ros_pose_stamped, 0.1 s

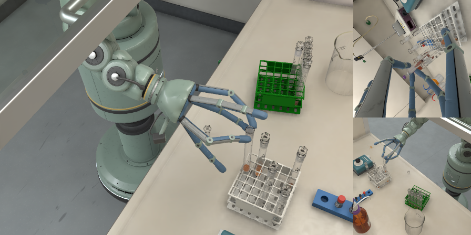R 579 -301 212, 95 12 -30, -13 99 0, 16, tips 0 -15 190, 115 -37 183, 8 11 190, -9 12 191, -114 -37 183. Camera 728 -779 894, -35 52 -78, 88 48 -7
pose: {position: {x: 0.5790, y: -0.3005, z: 0.2122}, orientation: {x: -0.052, y: 0.806, z: 0.037, w: 0.589}}
gripper: {position: 0.0163}
thumb: {thumb_x: 0.0000, thumb_y: -0.0146, thumb_z: 0.1905}
index: {index_x: 0.1153, index_y: -0.0375, index_z: 0.1832}
middle: {middle_x: 0.0079, middle_y: 0.0108, middle_z: 0.1901}
ring: {ring_x: -0.0089, ring_y: 0.0122, ring_z: 0.1906}
little: {little_x: -0.1140, little_y: -0.0371, little_z: 0.1830}

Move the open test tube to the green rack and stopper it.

pose: {position: {x: 0.5582, y: -0.2946, z: 0.2359}, orientation: {x: -0.064, y: 0.816, z: 0.041, w: 0.573}}
gripper: {position: 0.0014}
thumb: {thumb_x: 0.0000, thumb_y: -0.0108, thumb_z: 0.1892}
index: {index_x: 0.1149, index_y: -0.0373, index_z: 0.1835}
middle: {middle_x: 0.0063, middle_y: 0.0089, middle_z: 0.1893}
ring: {ring_x: -0.0066, ring_y: 0.0092, ring_z: 0.1894}
little: {little_x: -0.1140, little_y: -0.0370, little_z: 0.1830}
